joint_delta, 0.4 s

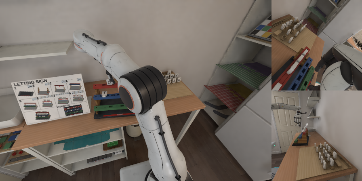R joints -25 23 70 -84 136 63, 591 111 262, -5 -1 -100, -7 -100 1, 28, tips 21 32 177, 22 101 178, 9 61 106, -14 57 94, -30 55 84. Torso joints 463. Base. Camera 23 137 677, 73 -18 -66, -23 -97 0

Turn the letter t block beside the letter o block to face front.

R445609387485549516501t500500500i500500500m500500500r500500499l500500500 B500500500
